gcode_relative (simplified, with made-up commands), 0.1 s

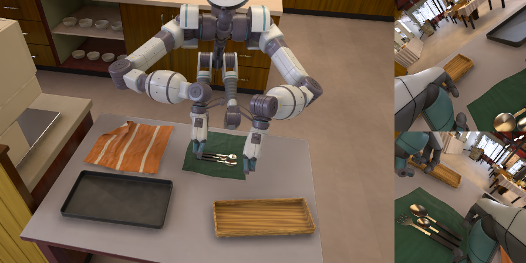R 827 -122 37, 0 1 -100, 99 -14 0, 35, tips 23 20 140, 23 97 142, 9 54 93. L 939 67 69, -4 1 -100, -98 20 4, 24, tips 24 -27 134, 25 -89 136, 9 -54 93. Base. Camera 1760 -144 997, -74 0 -67, -1 100 2

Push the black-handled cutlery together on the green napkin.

T1 G91 G1 X0.5 Y6.1 Z-2.0 A0.0 B0.0 C-0.5 S34.8
T2 G91 G1 X0.0 Y0.0 Z0.0 A0.0 B0.0 C0.0 S24.3
